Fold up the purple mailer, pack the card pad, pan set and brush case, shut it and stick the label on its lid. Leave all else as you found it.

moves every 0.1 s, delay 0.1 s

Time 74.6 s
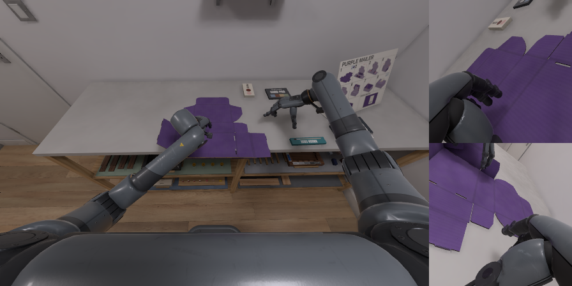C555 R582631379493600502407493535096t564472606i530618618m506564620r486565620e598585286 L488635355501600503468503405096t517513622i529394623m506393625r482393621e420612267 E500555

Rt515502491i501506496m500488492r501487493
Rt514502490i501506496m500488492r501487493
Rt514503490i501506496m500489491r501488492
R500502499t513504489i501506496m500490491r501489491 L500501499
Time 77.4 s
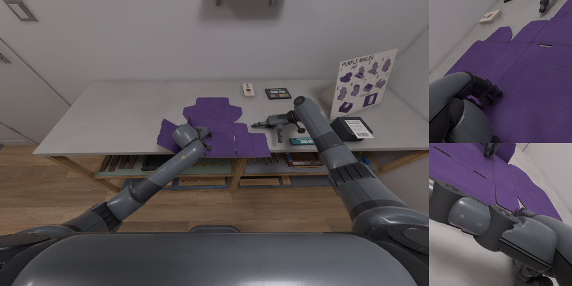C555 R576656375493600503408493538070t625504534i533642596m506540565r488532565e593594282 L488648350501600503466503406096t517513621i529394623m506392624r482393621e419615260 E500555

Rr500503497 Lt502493502
Rr500503497
Rr500503497 Lt501495501
Lt501497500
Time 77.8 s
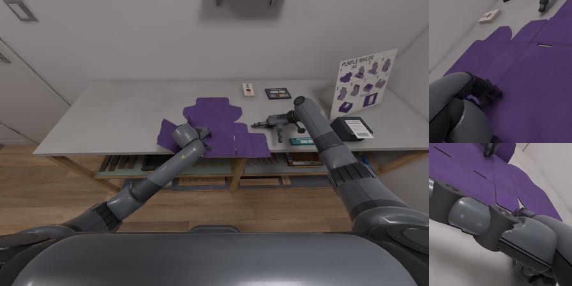C555 R576656375493600503408493538071t625504534i533642596m506540564r487536561e593594282 L488648350501600503466503406096t517511622i529394623m506392624r482393621e419615260 E500555

Lm500502500
Lt501497501m500502501
hold
Lm500502501
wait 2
R500500501 L500501498507500500500
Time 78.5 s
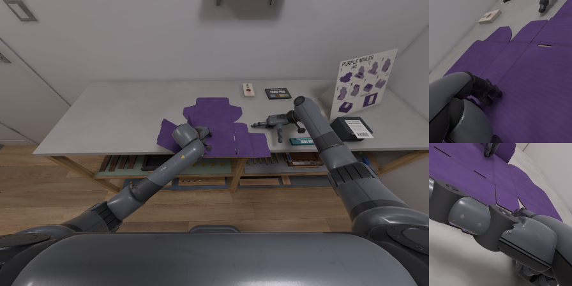C555 R576656375493600503408493538071t625504534i533642596m506540564r487537559e593594282 L488648350501600503466503406096t517510622i529394623m506393625r482393621e419615260 E500555

R500500502 L500499496513500500500t501498500
L500499495516500500500
R500500501500499500500 L500499495517500500500
R501500502 L500499495517501500500m500499499
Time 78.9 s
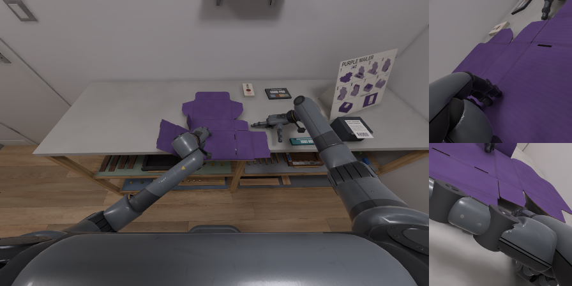C555 R576656376493600503408493537071t625504534i533642596m506540564r487537559e592594283 L487646350501598521466520408096t518510622i529394623m506394625r482393621e418616254 E500555

R500500502 L501499496516501500500e498504477
R493501501 L501501498510500500500e499503485
R487500500 Lm500499500
R484500500500500501500 L500502501502500500500
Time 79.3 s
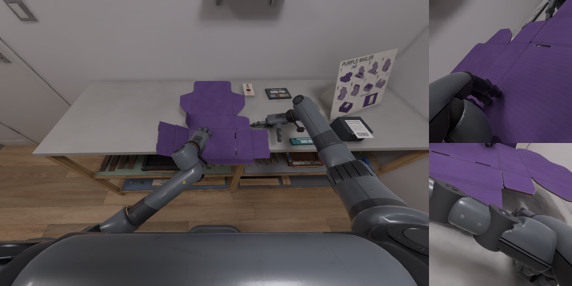C555 R574656376493600503407493537071t625504534i533642596m506540564r487537559e592594283 L488645349500593537465535413096t517510622i529394623m506393624r482393621e417617245 E500555

R483500500 L500502501500500500500
R482500500 L499503502496500500500
R483500500501500502500 L499504504491500499500
R486501500503500507500 L499504505489499499500
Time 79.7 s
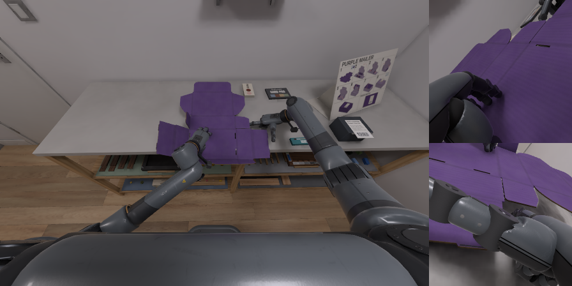C555 R565656376492600504407491537071t625504534i533642596m506540564r487537559e590596282 L488645349501595531465529411096t517510622i529394623m506392624r482393621e416617248 E500555

R490501499505500512500 L499504505488499500500
R490501499505500514500i500499501 L500505505488500500500
R489499499505500513500i500498503 L500505504488500500500
R488498499504499510500i500497505 L499505504488500500500
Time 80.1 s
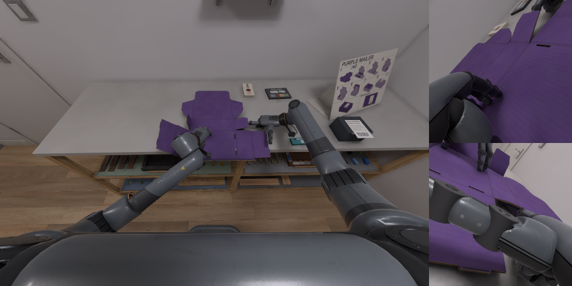C555 R560656376476596510410474536070t625504534i533642597m506540564r487537559e589599280 L487646350501599516465515407096t517510622i529394623m506392624r482393621e417616254 E500555

R488496500503499508500i500497504 L499505503489500500500t500498500m500501500
R486494500i500501499 L500504502493499500500
R484491500i501506492 L500503501m500502501
R481490498499500496500
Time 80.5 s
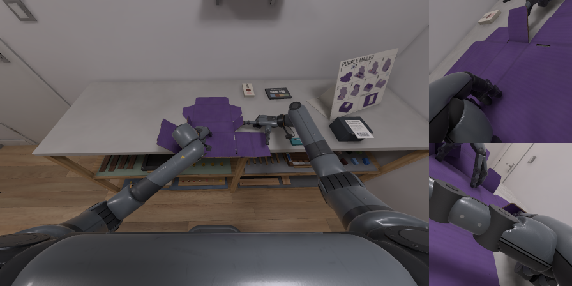C555 R555654376467593513413465534068t625504534i533637603m506540564r487537559e588601278 L488647350500600503466503406096t517510621i529394623m506392624r482393621e418614260 E500555

R480490498497500493500i501508490
R479491499496500490500i501509488
R478495500495500487500i501506492
R478500500494500485500i500502498
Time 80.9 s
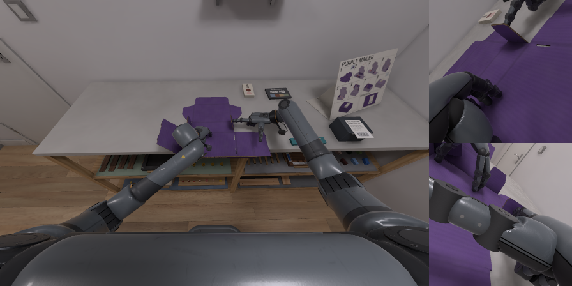C555 R546650375479597509409477536073t625504534i534647590m506540564r487537559e588602278 L487647350500600503466503406096t517509621i529394623m506392625r482393621e419614260 E500555

R479505500494500485500i499495507
R484512500495500488500i499494509
R489517500497500492500i499490512
R495513501498500496500i499489512
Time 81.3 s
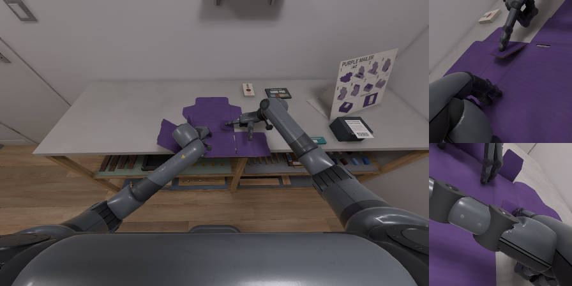C555 R539653375498600501407498537072t625504534i534645594m506540564r487537559e585600282 L488647350501600503466503406096t518509621i529394623m506393625r482393621e419614260 E500555

R499504501500500499500i499492508 Lm500502500
R504491499501500502500
R509478497502500506500i499494505
R516471493503502508500i500499500
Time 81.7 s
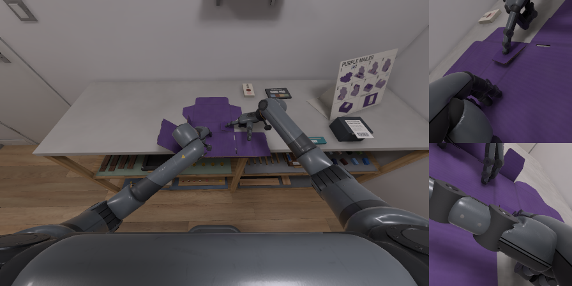C555 R540650374494600502407494537068t625504534i533637603m506540564r487537559e586600281 L488647350501600503466503406096t518509621i529394623m506394625r482393621e419614260 E500555

R524472487504504508500i501505494
R531474482504506508500e529503468
R534478480503507507500i500504496 Lm500500501
R522487487501505505500i500502499
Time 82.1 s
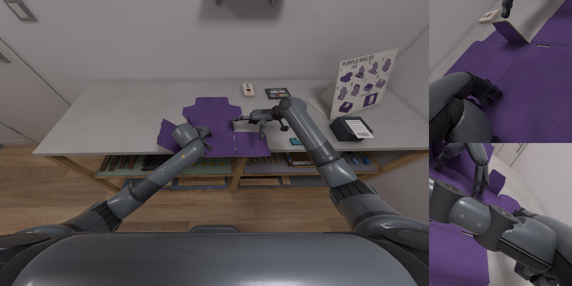C555 R552638368483598509412481544070t625504534i533641597m506540564r487537559e597601269 L488647350501600503466503406096t517509621i529394623m506394625r482393621e419614260 E500555

R508496495500502502500 Lm500499500
R500501500i500501500
hold
Lm500499500
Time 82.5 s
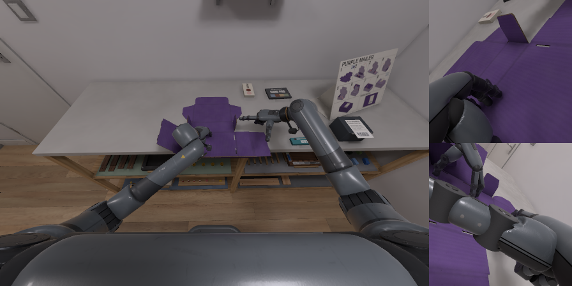C555 R554637366482598510413479545071t625504534i533643597m506540564r487537559e598602266 L488647350501600503466503406096t518509621i529394623m506393625r482393621e419614260 E500555

hold
Ri500500499
Ri500501499
Ri500500499
hold
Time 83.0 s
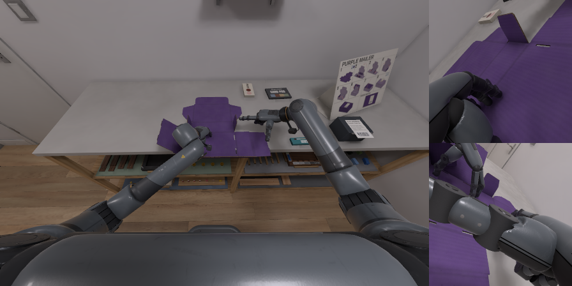C555 R553637366482598510413479545071t625504534i533644596m506540564r487537559e598602266 L488647350501600503466503406096t517509622i529394623m506393625r482393621e419614260 E500555

Ri500499501
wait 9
Lm500499499
hold
hold
hold
hold
hold
Lm500500501
hold
R503501495 L500501500500501500500
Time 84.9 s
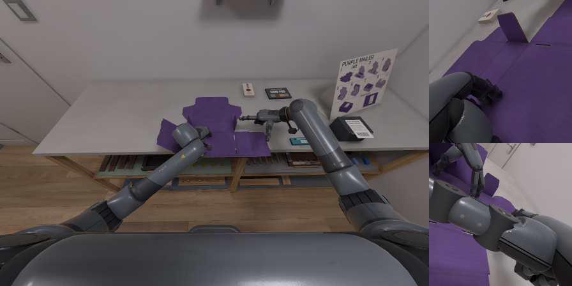C555 R553637366482598510413479545071t625504534i533643597m506540564r487537559e598602266 L488647350500600502466502406096t517509622i529394623m506392624r482393621e419614260 E500555

R514502479499503499500 L502495501500503500500
R524503463499505498500 L507490501500506500500m500501500
R528503456498505497500 L515491500499511500500t500503500
R528503456498505497500 L520496499498516501500t499504500
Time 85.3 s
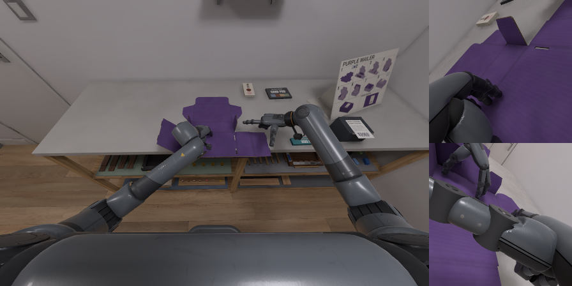C555 R561638355484598509415482550071t625504534i533643597m506540564r487537559e605602251 L490645350501600502460502409096t518508622i529394623m506393625r482393621e419613263 E500555

R528504457498505498500 L521499499498518502500t499504500
R525505456498505498500 L520499500498517501500
R517504453498505498500 L518500499497515501500
R510504450499504499500 L514503499498512501500
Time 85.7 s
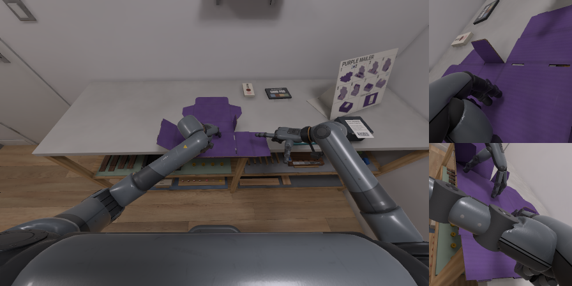C555 R572640335489599508419486557071t625504534i533643597m506540564r487537559e609599229 L499644350499600499438498422096t517513622i529394623m506393625r482393621e420610271 E500555

R507504449499503499500e495492446 L507508499499507500500
R504507451499503499500 L502511499
R498514459499503500500 L500507499
R492524469499502500500 L499506499m500499500
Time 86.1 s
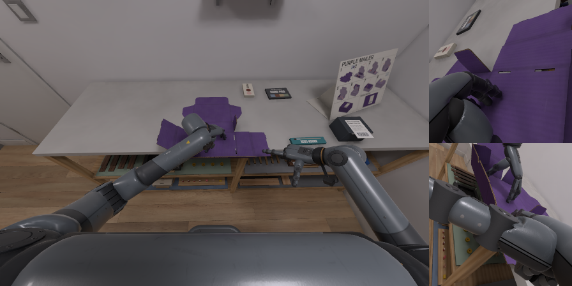C555 R575642314490599508422487561071t625504534i533643597m506540564r487537559e606596208 L502647350498600498431498428096t517513622i529394623m506394624r482393621e421609273 E500555

R486533483
R481535497499499500500 L500505500
R478529512499497500500
R480518522500497500500 Lm500499501
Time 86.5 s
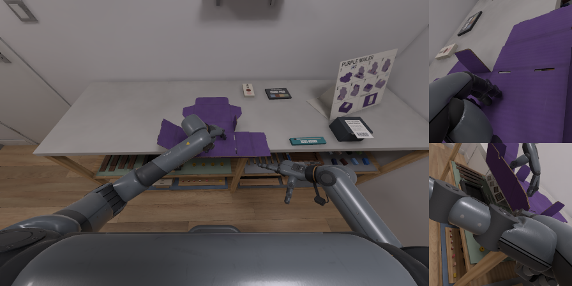C555 R568656309490599507422488561071t625504534i533643597m506540564r487537559e602600207 L502647350499600499431498428096t517513622i529394623m506393624r482393621e421610272 E500555

R490505524501497500500
R499496523
R502492521500498501500
R501491521500497501500
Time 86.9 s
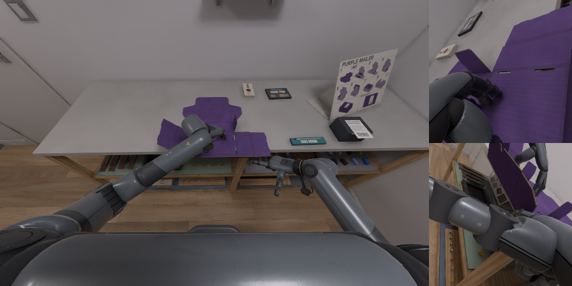C555 R564658317490599508420487558071t625504534i533643597m506540564r487537559e602603215 L502647350499600499431499428096t517513622i529394623m506393624r482393621e421610272 E500555

R498491523501497501500
R494492524500496501500i500501499 Lm500498501
R491492524500495500500i500502497e499506528
R488492523500495499500i500503495
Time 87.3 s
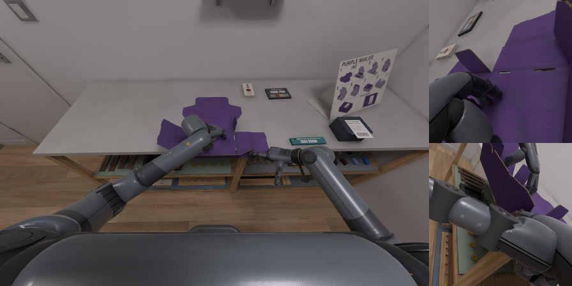C555 R562654328489599507416486553070t625504534i533642598m506540564r487537559e604605229 L502647350499600499431499428096t517513622i529394623m506393625r482393621e420610272 E500555

R484492521500494499500i501504494
R482492518499492499500i501504494
R479494515499490498500
R476495511499489497500i500500501
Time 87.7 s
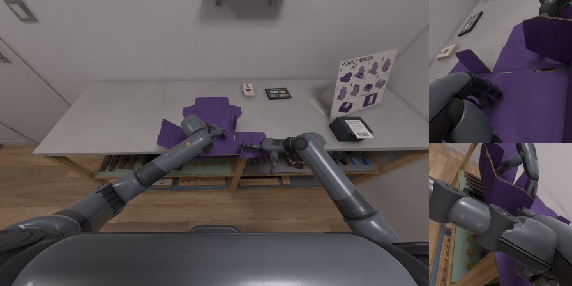C555 R556650335489599506412488545071t625504534i534644594m506540564r487537559e603605239 L502647350499600499431499428096t517513622i529394623m506394625r482393621e420610272 E500555

R475496505498489496500i499496506 Lm500497500
R475497500498489495500
R477500495498490494500i499496506
R479503490498491495500i500497504
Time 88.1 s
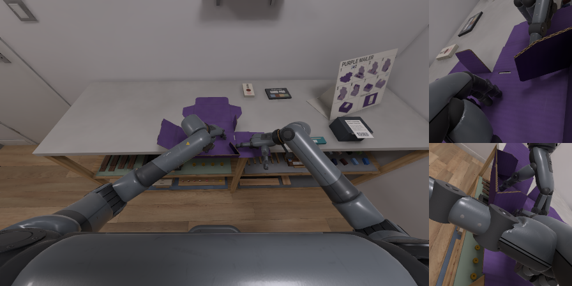C555 R546649338495600502405495530070t625504534i533642597m506540564r487537559e602605250 L502647350499600499431499428096t517513622i529394623m506394625r482393621e421610272 E500555

R484507486499492497500i500499501
R489509486500494499500i500502498
R495507491i501504494 Lm500497499
R501502500500501501500i501504494
